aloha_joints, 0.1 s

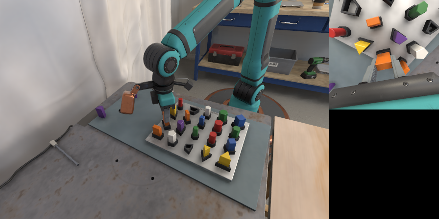R joints 15 6 108 0 65 24, 667 -164 812, -1 0 -100, 63 78 0, 33. Camera 1021 135 1244, -58 -49 -65, -61 79 -6
[0.263, 0.108, 1.893, -0.001, 1.143, 0.415, 0.30]

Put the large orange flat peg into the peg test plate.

[0.263, 0.117, 1.908, -0.001, 1.121, 0.416, 0.00]
